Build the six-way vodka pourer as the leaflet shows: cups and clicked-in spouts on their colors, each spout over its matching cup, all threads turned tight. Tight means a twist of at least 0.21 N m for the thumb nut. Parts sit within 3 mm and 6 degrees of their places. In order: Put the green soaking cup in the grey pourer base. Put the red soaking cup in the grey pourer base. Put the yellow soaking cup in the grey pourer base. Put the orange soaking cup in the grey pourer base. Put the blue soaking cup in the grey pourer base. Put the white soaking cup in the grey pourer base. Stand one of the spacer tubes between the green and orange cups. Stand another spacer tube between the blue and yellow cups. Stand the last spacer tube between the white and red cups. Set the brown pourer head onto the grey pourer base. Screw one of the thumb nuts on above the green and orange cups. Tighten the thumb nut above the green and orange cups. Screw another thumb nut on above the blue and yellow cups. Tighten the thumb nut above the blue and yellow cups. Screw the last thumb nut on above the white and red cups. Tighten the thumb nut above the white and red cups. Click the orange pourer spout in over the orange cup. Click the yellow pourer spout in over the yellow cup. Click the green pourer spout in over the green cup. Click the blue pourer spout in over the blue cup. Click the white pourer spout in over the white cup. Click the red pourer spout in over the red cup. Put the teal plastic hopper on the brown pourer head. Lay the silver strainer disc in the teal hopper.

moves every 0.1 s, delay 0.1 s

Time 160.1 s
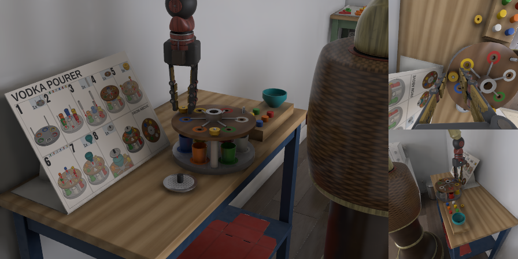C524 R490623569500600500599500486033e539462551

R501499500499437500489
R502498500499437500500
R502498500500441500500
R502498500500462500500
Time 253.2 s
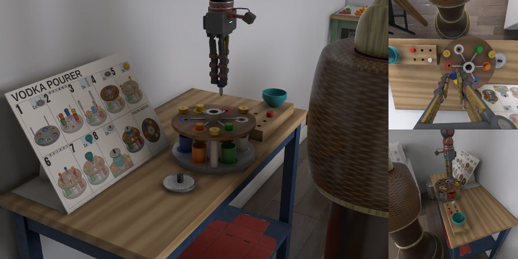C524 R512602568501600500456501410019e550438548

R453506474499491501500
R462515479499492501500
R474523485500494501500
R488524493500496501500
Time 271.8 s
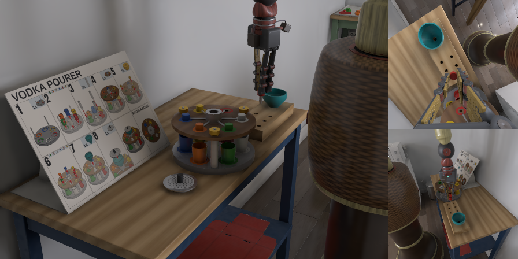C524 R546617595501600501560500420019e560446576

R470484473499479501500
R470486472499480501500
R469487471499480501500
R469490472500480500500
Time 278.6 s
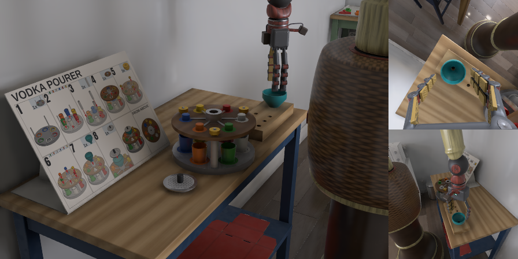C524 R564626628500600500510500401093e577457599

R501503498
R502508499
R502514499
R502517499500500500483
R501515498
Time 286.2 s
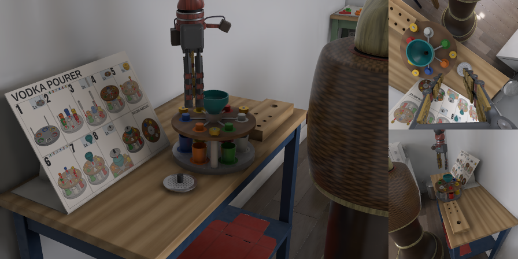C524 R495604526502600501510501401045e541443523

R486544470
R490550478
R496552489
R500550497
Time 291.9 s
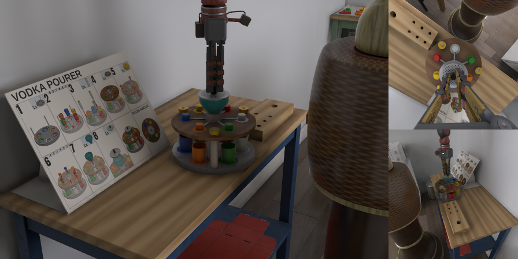C524 R511604557501600501510501401014e552439543

R501498501
R501497501
R502492501
R502485500500500500540
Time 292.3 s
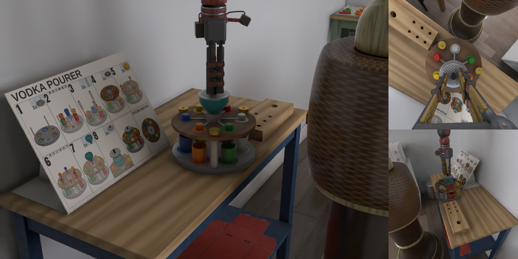C524 R511603557501600501510501401029e552438543

R502472500500500500540
R505462499500500500540
R514458493499500500540
R524459487499500500540
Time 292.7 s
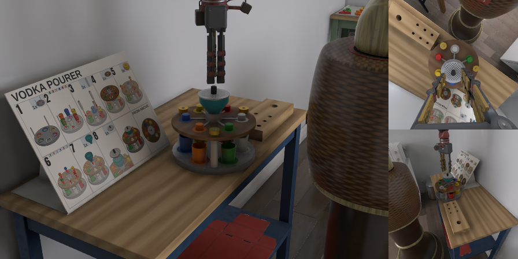C524 R512592557501600501510501401052e564430539

R532463482500500500540
R537469479500500500535
R538477478
R536484480
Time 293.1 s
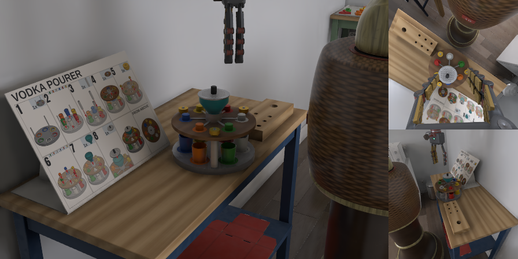C524 R523579550500600501510501401083e579422532

R526494486
R515502492
R507504497
hold
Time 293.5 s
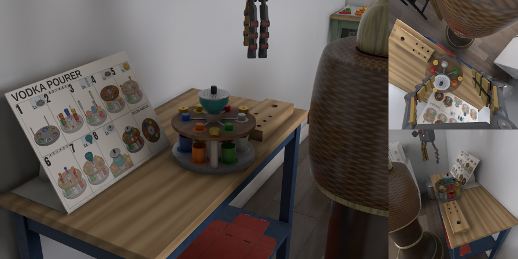C524 R534576543500600501510501401100e589419528

hold
hold
hold
hold
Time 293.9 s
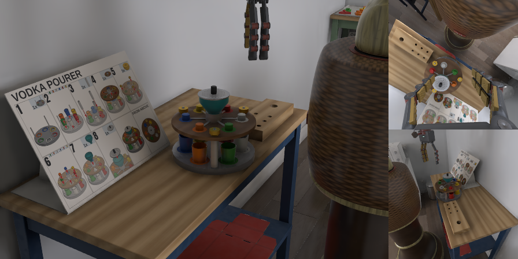C524 R534576543501600500510500401100e589419528

hold
hold
hold
hold
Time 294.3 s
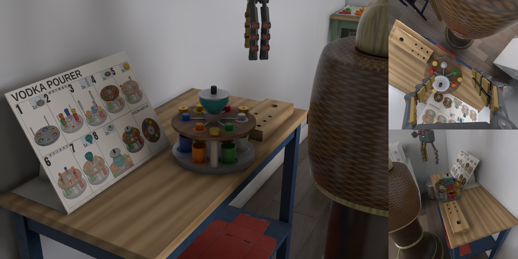C524 R534576543501600500510500401100e589419528

hold
hold
hold
hold
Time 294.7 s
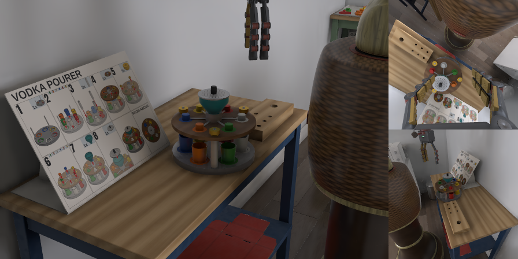C524 R535576543501600500510500401100e589419528

hold
hold
hold
hold
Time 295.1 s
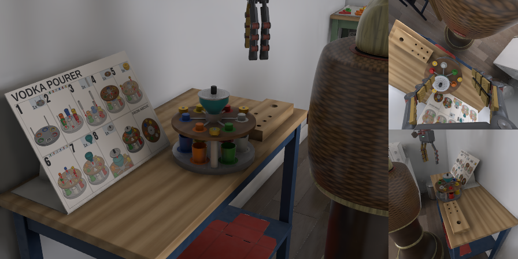C524 R535576543501600500510500401100e589419528

done
